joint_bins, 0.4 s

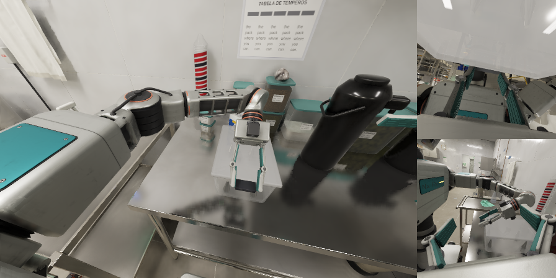R joints 26 35 28 123 -88 112 -83, 385 -272 316, 7 100 -7, 94 -4 34, 144. L joints 98 -2 -96 61 -90 141 15, 399 -41 148, -81 0 -59, 0 -100 0, 59. Torso joints 249. Camera 149 17 487, 77 16 -62, 20 -98 0

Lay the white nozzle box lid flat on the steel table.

129 128 128 128 128 128 129 255 122 157 139 159 128 119 135 87 127
